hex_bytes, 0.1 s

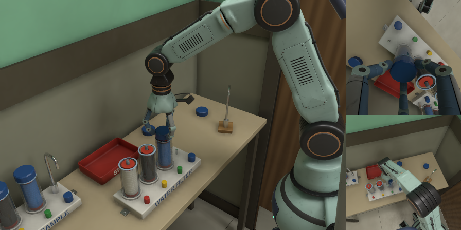R -46 621 872, -1 100 0, -46 0 -89, 51, tips 0 -34 146, 30 17 146, -28 17 146. Base. Camera 1619, -1 54 84, 100 2 0

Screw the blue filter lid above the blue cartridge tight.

8008008007F87F8AA1BE8800800800800800800800800800800800800
